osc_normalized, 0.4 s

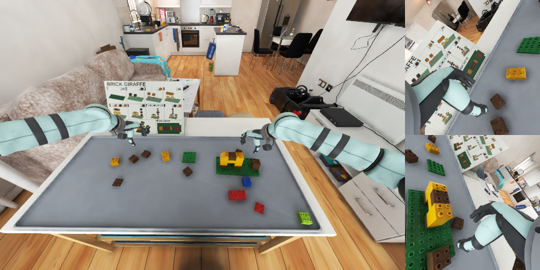R 598 -208 98, 0 -1 -100, 83 56 -1, 55, tips 13 5 104, 18 73 105, 4 73 105. L 623 282 124, 0 0 -100, -93 37 0, 55, tips 12 -5 104, 18 -73 106, 3 -74 105. Base. Head 0 31. Camera 189 0 553, 73 0 -68, 0 -100 0

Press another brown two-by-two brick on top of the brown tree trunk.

[0.127, 0.099, -0.049, 0.014, 0.004, 0.419, -0.37, 0.000, 0.000, 0.000, 0.000, 0.000, 0.000, 0.000, 0.000, 0.000, 0.000, 0.000, 0.000, 0.000, 0.000, 0.000, -0.37, 0.000, 0.000, 0.000, 0.000, 0.000, 0.000, 0.000, 0.000, 0.000, 0.000, 0.000, 0.000, 0.000, 0.000]
